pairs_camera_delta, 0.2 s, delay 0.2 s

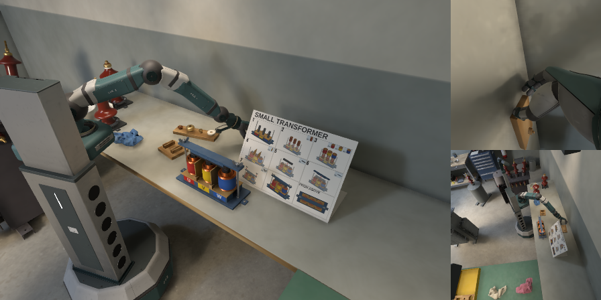R 149 -41 1447, 54 83 13, 59 -48 65, 42, tips 15 18 124, 21 76 125, 4 75 125. Base. Camera 814, -4 -82 -57

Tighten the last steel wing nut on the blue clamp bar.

position x=+40 y=+16 z=-25 rotation rx=-2.5 ry=+1.9 rz=-2.4 grip=-1 thumb thumb_x=-1 thumb_y=+1 thumb_z=+0 index index_x=+0 index_y=+1 index_z=+0 middle middle_x=+0 middle_y=+1 middle_z=+0 | base forward=+0 left=+0 turn_left=+0.0
